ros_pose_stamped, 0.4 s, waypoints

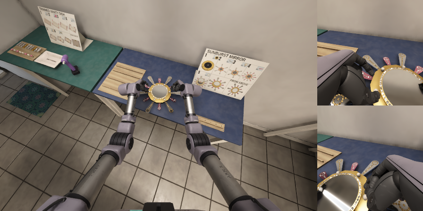R 687 -105 70, 3 61 -79, 99 -14 -7, 0, tips 24 47 82, 21 51 126, 5 43 78, -11 40 68, -27 37 64. L 689 91 72, 3 -59 -81, -99 -14 7, 22, tips 15 -21 124, 23 -72 126, 5 -43 74, -11 -40 66, -27 -37 59. Base. Head 0 66. Camera 220 0 786, 41 0 -91, 0 -100 0
right_pose: {position: {x: 0.6875, y: -0.1050, z: 0.0697}, orientation: {x: -0.722, y: -0.611, z: -0.224, w: 0.236}}
right_gripper: {position: 0.0000}
right_thumb: {thumb_x: 0.0240, thumb_y: 0.0469, thumb_z: 0.0824}
right_index: {index_x: 0.0208, index_y: 0.0512, index_z: 0.1257}
right_middle: {middle_x: 0.0050, middle_y: 0.0433, middle_z: 0.0777}
right_ring: {ring_x: -0.0113, ring_y: 0.0401, ring_z: 0.0684}
right_little: {little_x: -0.0269, little_y: 0.0373, little_z: 0.0643}
left_pose: {position: {x: 0.6891, y: 0.0909, z: 0.0722}, orientation: {x: 0.723, y: -0.616, z: 0.213, w: 0.227}}
left_gripper: {position: 0.0219}
left_thumb: {thumb_x: 0.0147, thumb_y: -0.0208, thumb_z: 0.1239}
left_index: {index_x: 0.0227, index_y: -0.0720, index_z: 0.1258}
left_middle: {middle_x: 0.0050, middle_y: -0.0434, middle_z: 0.0741}
left_ring: {ring_x: -0.0113, ring_y: -0.0400, ring_z: 0.0658}
left_little: {little_x: -0.0270, little_y: -0.0375, little_z: 0.0594}
base: {forward: 0.0000, left: 0.0000, turn_left: 0.000}
head: {pan: 0.001, tilt: 1.150}

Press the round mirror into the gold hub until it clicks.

right_pose: {position: {x: 0.6905, y: -0.1187, z: 0.0697}, orientation: {x: -0.696, y: -0.663, z: -0.204, w: 0.183}}
right_thumb: {thumb_x: 0.0212, thumb_y: 0.0442, thumb_z: 0.0799}
right_index: {index_x: 0.0206, index_y: 0.0470, index_z: 0.1242}
right_middle: {middle_x: 0.0050, middle_y: 0.0433, middle_z: 0.0741}
right_ring: {ring_x: -0.0111, ring_y: 0.0399, ring_z: 0.0659}
right_little: {little_x: -0.0269, little_y: 0.0373, little_z: 0.0600}
left_pose: {position: {x: 0.6705, y: 0.1131, z: 0.0769}, orientation: {x: 0.717, y: -0.636, z: 0.198, w: 0.206}}
left_gripper: {position: 0.0222}
left_thumb: {thumb_x: 0.0149, thumb_y: -0.0209, thumb_z: 0.1243}
left_index: {index_x: 0.0222, index_y: -0.0718, index_z: 0.1257}
left_middle: {middle_x: 0.0050, middle_y: -0.0435, middle_z: 0.0735}
left_ring: {ring_x: -0.0115, ring_y: -0.0400, ring_z: 0.0651}
left_little: {little_x: -0.0273, little_y: -0.0374, little_z: 0.0595}
